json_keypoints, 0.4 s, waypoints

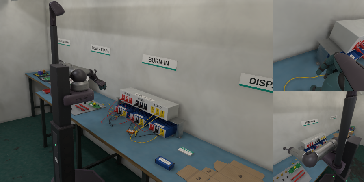R 521 360 203, 28 24 -93, 64 -77 0, 15, tips 15 26 124, 15 68 125, 6 43 74, -10 40 66, -21 39 59. Base. Camera -727 -1516 887, 65 70 -29, 74 -67 5
{"arm": {"points": [486.6, 331.1, 314.0, 509.4, 373.5, 202.7, 531.8, 346.7, 202.6], "thumb": [14.6, 25.8, 124.4], "index": [15.1, 68.4, 125.3], "middle": [6.4, 43.1, 73.7], "ring": [-9.7, 40.4, 66.2], "little": [-21.0, 38.8, 59.5]}, "base": [0.0, 0.0, 0.000]}

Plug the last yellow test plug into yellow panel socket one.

{"arm": {"points": [499.4, 347.1, 165.5, 521.6, 389.5, 54.1, 544.2, 363.1, 54.0], "thumb": [14.9, 26.5, 123.7], "index": [15.0, 67.1, 125.3], "middle": [6.4, 43.2, 73.6], "ring": [-9.8, 40.4, 66.4], "little": [-21.2, 38.7, 59.5]}}
